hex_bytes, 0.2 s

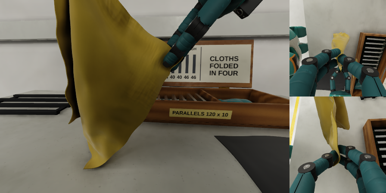R 43 -8 200, -61 79 5, 9 1 100, 0, tips 0 -6 146, 12 5 147, -12 4 148. L -108 -164 191, 0 100 1, 8 -1 100, 0, tips 0 8 146, 12 -3 147, -12 -6 147. Base. Head 5 16. Camera 177, 0 28 96, 100 0 0

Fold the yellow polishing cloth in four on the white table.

7EB7AB7607FC6FB802FFC8008008008008008008008008008427D4845800800800FFF800800800800800800800800800800800800800800
